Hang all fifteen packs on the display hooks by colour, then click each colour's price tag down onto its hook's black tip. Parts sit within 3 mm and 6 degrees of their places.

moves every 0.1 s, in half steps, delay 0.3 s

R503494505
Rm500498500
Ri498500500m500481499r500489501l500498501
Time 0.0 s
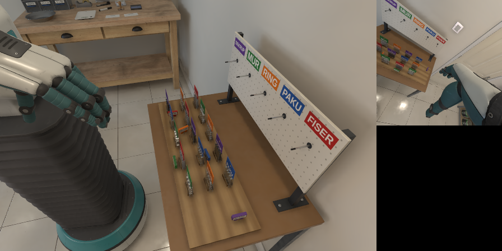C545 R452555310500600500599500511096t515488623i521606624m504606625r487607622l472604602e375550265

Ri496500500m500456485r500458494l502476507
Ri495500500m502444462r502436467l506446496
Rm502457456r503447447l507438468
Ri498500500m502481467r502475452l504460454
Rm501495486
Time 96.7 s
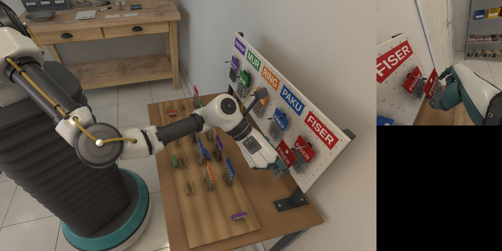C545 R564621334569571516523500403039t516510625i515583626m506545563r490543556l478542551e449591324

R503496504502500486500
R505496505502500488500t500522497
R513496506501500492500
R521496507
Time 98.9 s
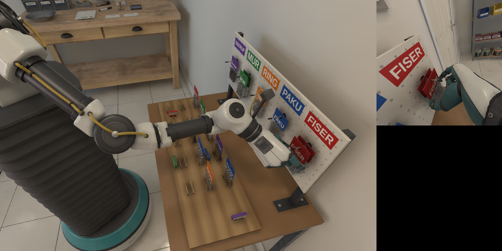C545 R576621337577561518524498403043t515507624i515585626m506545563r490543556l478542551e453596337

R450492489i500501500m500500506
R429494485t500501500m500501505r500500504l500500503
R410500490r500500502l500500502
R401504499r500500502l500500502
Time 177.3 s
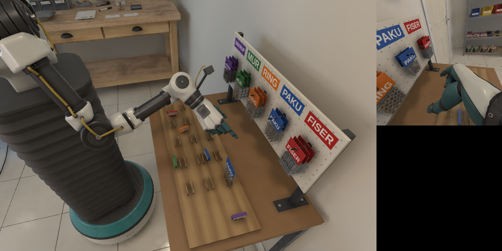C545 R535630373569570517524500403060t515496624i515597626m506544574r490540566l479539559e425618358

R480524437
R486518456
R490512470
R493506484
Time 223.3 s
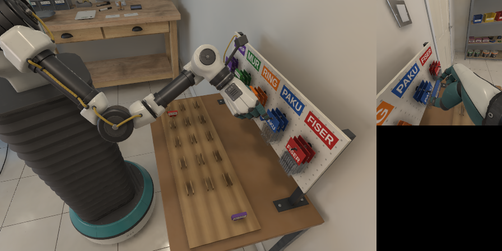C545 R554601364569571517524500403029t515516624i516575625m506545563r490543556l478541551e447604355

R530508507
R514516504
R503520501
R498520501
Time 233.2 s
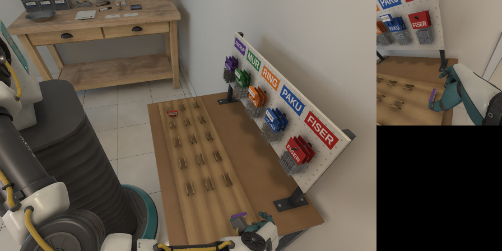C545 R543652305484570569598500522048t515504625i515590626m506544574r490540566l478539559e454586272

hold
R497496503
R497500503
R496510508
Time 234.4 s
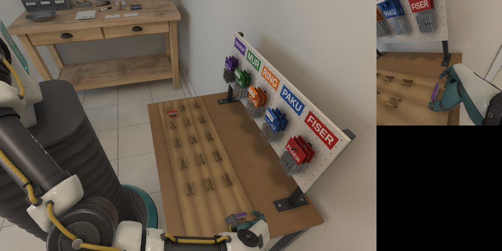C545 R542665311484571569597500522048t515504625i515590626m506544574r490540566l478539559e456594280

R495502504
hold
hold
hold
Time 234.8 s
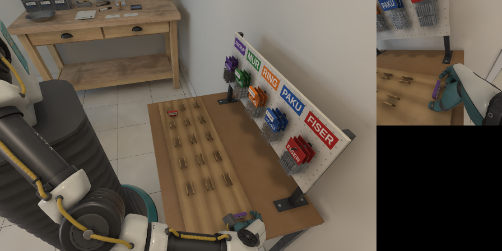C545 R542669312484571569597500522048t515504625i515590626m506544574r490540566l478539559e457596285

hold
hold
R496494501
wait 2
R496496501t500510500i500489500
hold
Rt500510500i500489500
Rt500509500i500488500
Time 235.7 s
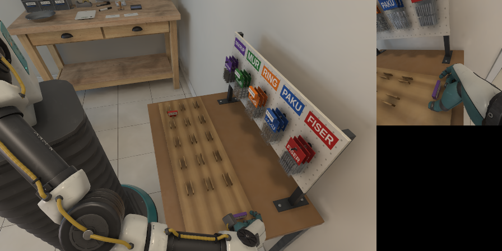C545 R542669312484571569597500522048t515504625i515589626m506544574r490540566l478539559e457596285

Rt500509500i500495500
Rt500498500i500499500
Rt501506499i501492498m500500499r500500499l501500499
Rt501514497i502483496m500500497r500500497l501500497
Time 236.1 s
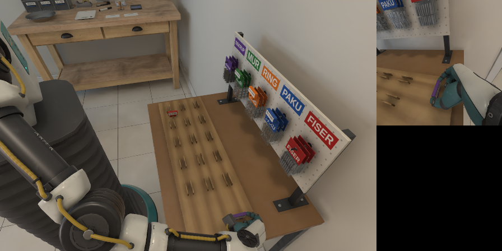C545 R542669312484571569597500522031t515514625i515576626m506544574r490540566l478539559e457596285

R498486501t501521496i502479495
R498470501m500500497r500500497
R496446501t501523495i502478495m500500497r500500497l501501497
R494432506m500500497
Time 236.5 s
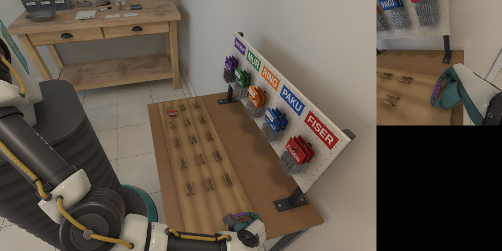C545 R542669312484571569597500522030t515514625i515574625m506544572r490540564l479539558e457596285

R488432516499498504500m500500497r500500497
R483446531497498511500t501522496m500500497r500500497l500500498
R478468555492498520500
R474486576487500525500m500500497r500501497l500500498
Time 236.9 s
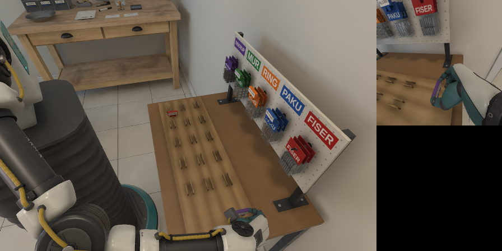C545 R542659312484571568597500522029t515516624i514575625m506544568r490540561l480540555e453593277

R476496594482504529500
R481496603477510526500
R493494607473518521500m500501498r499501499l500501499
R502494604473524515500
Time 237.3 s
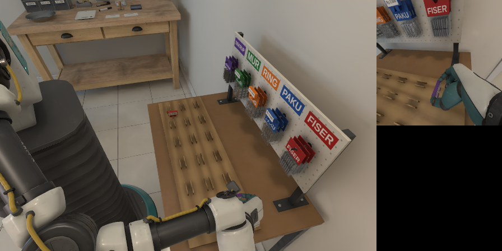C545 R537654324473572564596516523029t515515624i514574625m506544565r491540558l479540552e450592273

R513494599475530508500
R519496591477534501500r500501499l500501500
R522496581482536495500
R522496573485538492500
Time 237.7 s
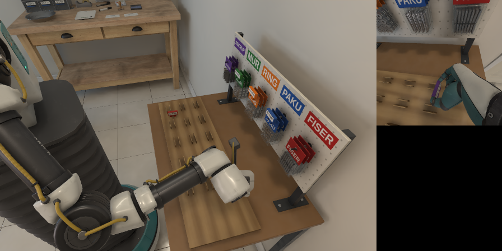C545 R536654344470578555595532506029t515515624i514574625m506545563r490541557l479541551e449605287

R519494563488538489500
R517488558491536486500
R516478549493536483500
R515464546496536482500
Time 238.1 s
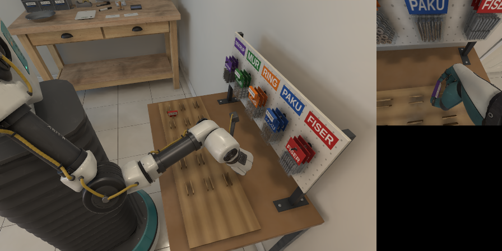C545 R541654360486585551593528478029t515515624i514574625m506545563r490542556l478541551e448614311

R511450541498536482500
R508438537500536481500
R504428532502534480500
R503422528504534480500
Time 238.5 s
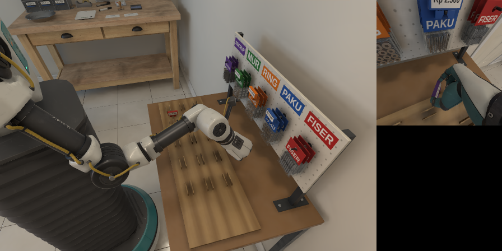C545 R545649370508587548587517455029t515515624i514574625m506545563r490542556l478541551e445617328

R499418523506534479500
R496418520506534479500
R493420517506530479500
R490424516506528481500
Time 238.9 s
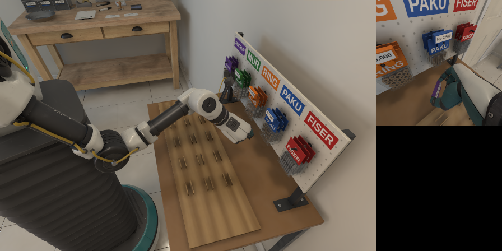C545 R548635376531584545576507435029t515515624i514574625m506545563r490542556l478541551e442617340

R491436511507524483500t500522496i504477495r500501500
R492446509506520485500
R494460506505514490500
R493472504504510492500
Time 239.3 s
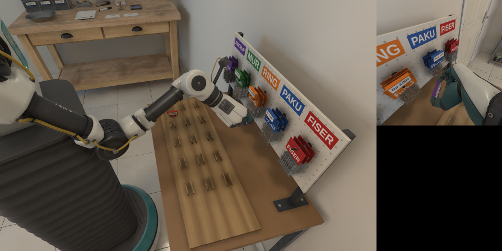C545 R547619379551576540561501421029t515515624i514574625m506545563r490542556l478541551e440616349

R494482502
R496488501
R498492501499502498500
Rt503522496
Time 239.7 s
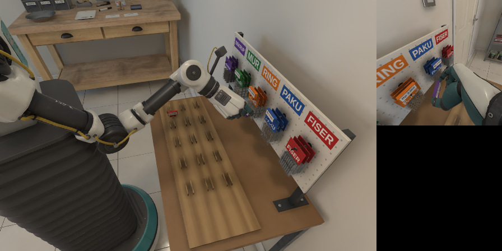C545 R547612380559571538553500415029t513515624i516574626m506545563r490543556l478542551e439614354

hold
hold
hold
hold
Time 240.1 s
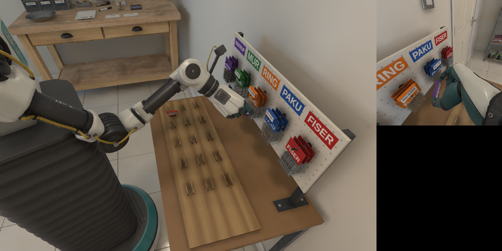C545 R547612380560571537552500415029t513515624i516574626m506545563r490543556l478542551e439614355

R496498501t504522496
hold
hold
hold
B501502500
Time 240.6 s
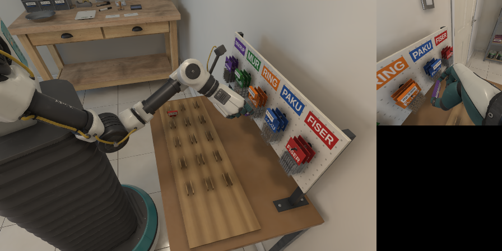C545 R547612380560571537552500415029t515515624i516574626m506545563r490543556l478542551e439614355

B503511500
B506525500
B509538500
B513549500
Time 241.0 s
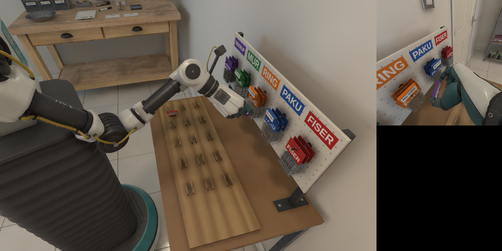C545 R547612380560571537552500415029t516515624i516574626m506545563r490543556l478542551e439614355

B515557500
B516561500
B516563500
B516562500
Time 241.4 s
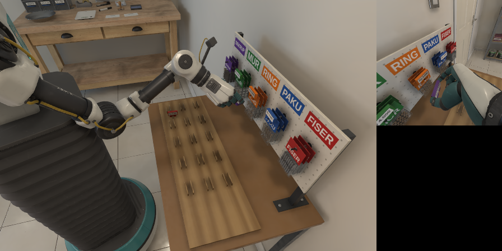C545 R540611397560571537552500415029t516515624i516574626m506545563r490543556l478542551e433614370

B515557501
B513549501
B510538500
B507527500
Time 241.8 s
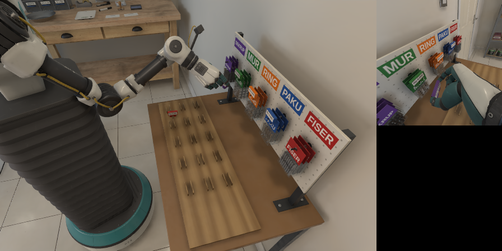C545 R532612423560571537552499415029t516515624i516574626m506545563r490543556l478542551e425614394

B503513500
hold
hold
hold
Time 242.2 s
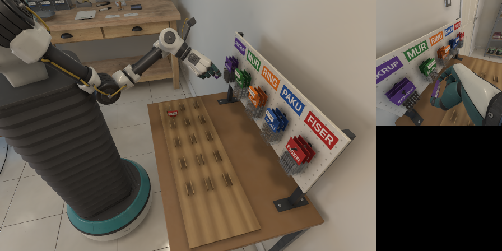C545 R527612438560571537552499415029t516515624i516574626m506545563r490543556l478542551e419614410

hold
hold
hold
hold
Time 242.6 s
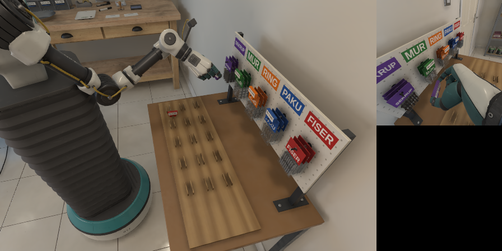C545 R527612436560571537552500415029t516515624i516574626m506545563r490543556l478542551e419614411

hold
R497492505500504500500
R497488516500508500500
R498478534500514500500
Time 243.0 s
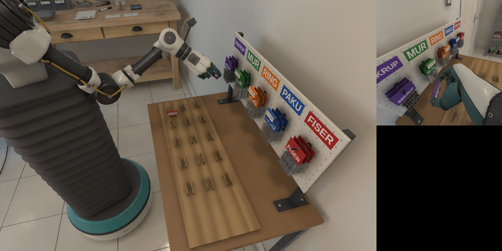C545 R527612437560571537552499415029t516515624i516574626m506545563r490543556l478542551e419614412

R500472546500522500500
R501462556500528500500
R501462556500528500500
R504466551500526500500t503523496i501478494
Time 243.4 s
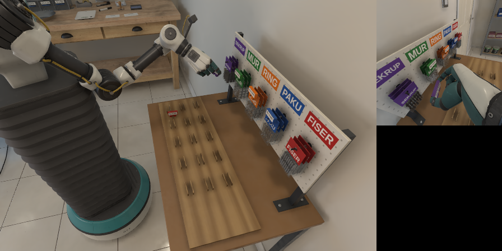C545 R527609441563571533546500411029t516515624i516574626m506545563r490543556l478542551e420612415

R506470544500522500500
R510478530502514499500
R512486519502506499500
R511494509
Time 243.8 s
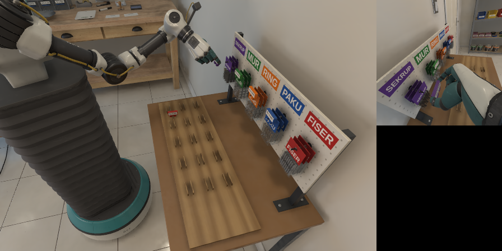C545 R529603451568571520529500404029t516515624i515574625m506545563r490543556l478542551e424602427

R508494504
R501496502500500500500
Rt500523496
hold
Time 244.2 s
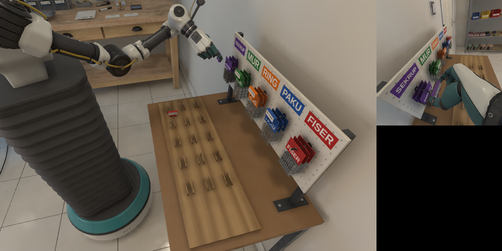C545 R532601454569571517524500403029t517515624i514574625m506545563r490543556l478542551e429595431

hold
R498496501
hold
R503496501t499523496
R514496504497496499500
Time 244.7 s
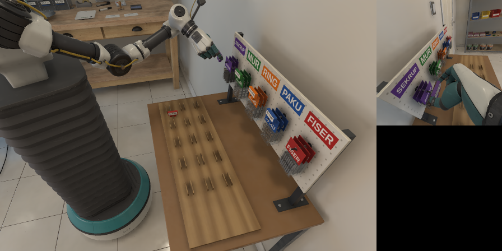C545 R532601454569571517524500403029t517515624i514574625m506545563r490543556l478542551e429595431

R527496506495494497500
R539496509495490497500
R536502507495490497500
R523512505
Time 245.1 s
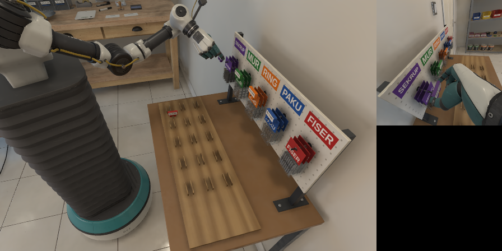C545 R534601455568571517526499403030t515515624i514574625m506545563r490543556l478542551e430594431

R508520504
R499522503
R496518501
R496512499
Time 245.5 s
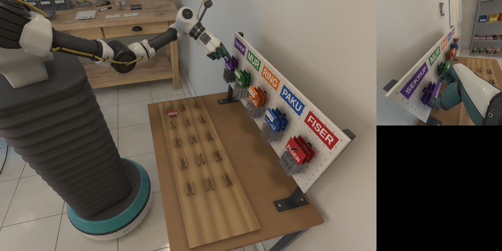C545 R541604456568571519530496405030t515515624i514574625m506545563r490543556l478542551e435591430

R497508499
hold
R498506501t498522496
hold
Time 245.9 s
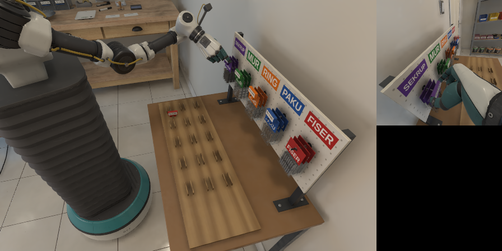C545 R541606456569570519530496405030t516515624i514574625m506545563r490543556l478542551e434592430

hold
R498512501t499532492i505471491
R498518501t498534491i505469490
R498524501i505468489
R498530501
R498534501
R498538501t501533491
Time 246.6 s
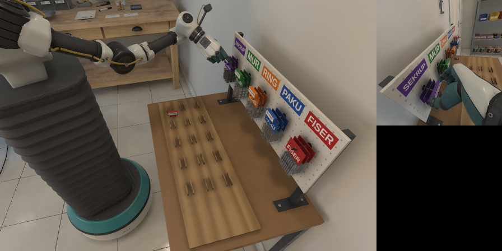C545 R541607456569569519530496405029t517515624i515573625m506545563r490543556l478542551e434592430

hold
R500532500
R501512502
R501494502
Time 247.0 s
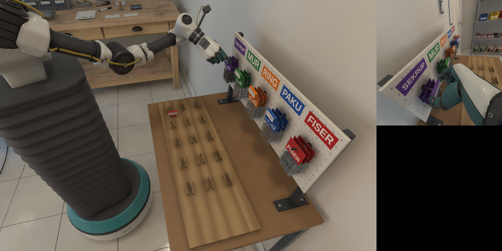C545 R540607456570568520530496405029t519515624i516573625m506545563r490543556l478542551e434592429

R501488502
R501484502
R498486501
hold
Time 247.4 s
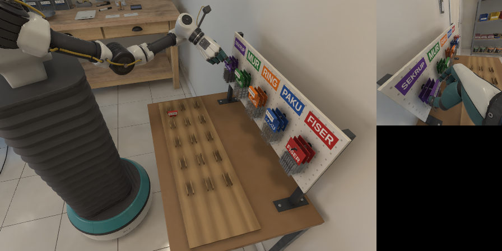C545 R540607456569570519531496405029t519515624i516573625m506545563r490543556l478542551e434592429

Rt503533491
hold
hold
Rt501517497i502483496
Rt499500500i500499500
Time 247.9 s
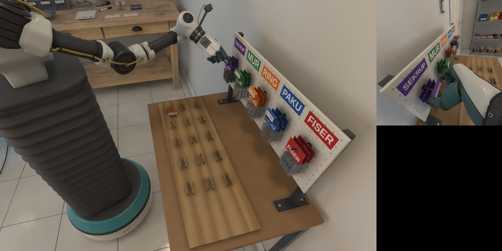C545 R541607456568571519530497405029t517515624i514573625m506545563r490543556l478542551e434592430

Rt500498500i500502500
R496492501t501496500i501504500
Rt501492500i501510500m500499503r500499502l500499501
R494500500t500488500i501516500m500499507r500498504l500499504
R487498498t499492500i500512500m500498507r500499503l500499503
R473498494t499497500i500506500m500499507r500499507l501499505
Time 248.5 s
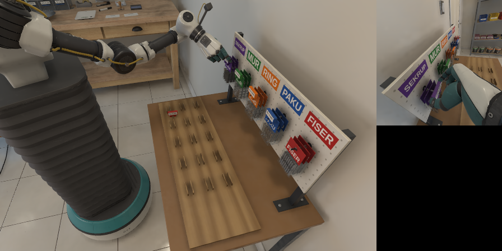C545 R541605456569570519530496405034t516512624i514576625m506545563r490543556l478542551e434592430

R450500489500498500500t499501500m500500505r500499505l501499504
R435504481501496502500r500499505l501499504
R438520478500492506500m500501502l500500502
R453538473499488509500t500501500l500500502
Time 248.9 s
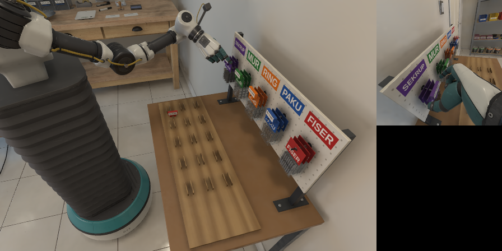C545 R539606456568570519530496405049t516502624i515590625m506543570r490541561l478540555e433593430

R474562471501480515500r500500501l500500501
R487580466500474519500
R493586465502468518500
R489584466501466516500
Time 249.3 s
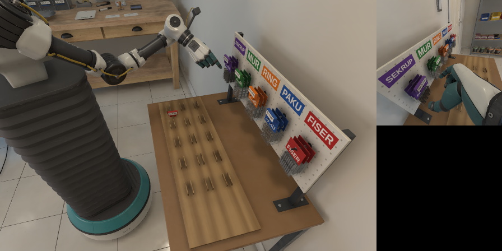C545 R528610452565573523535497407049t515503624i515590625m506544574r490540565l479539559e423603427

R483578466502464514500
R477572468502462514500
R473566469504462511500
R472558471502462508500
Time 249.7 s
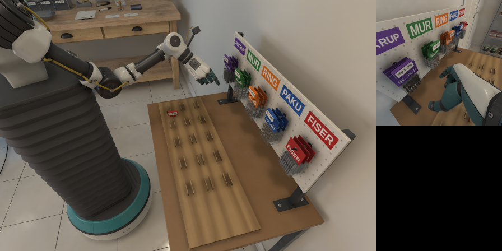C545 R525627445550579535554504416048t515504624i515590625m506544574r490540566l479539560e419612416

R469552474504462505500
R465546476505460503500
R461538477504460501500
R457532478506460498500
